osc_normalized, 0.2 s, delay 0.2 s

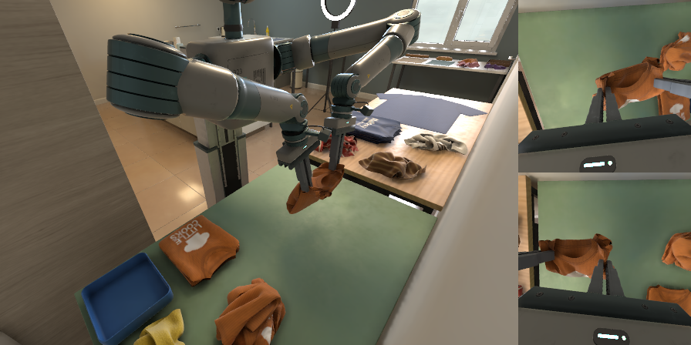R 472 -87 241, 13 20 -97, 0 -98 -20, 7. L 473 65 241, 13 -22 -97, 0 -98 22, 7. Base. Camera 801 -580 699, -61 55 -57, 69 72 -4

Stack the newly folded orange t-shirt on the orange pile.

[-0.005, -0.011, 0.000, 0.004, -0.002, 0.000, 0.88, -0.003, -0.015, 0.002, 0.005, -0.001, 0.000, 0.93, -0.060, -0.089, -0.142]
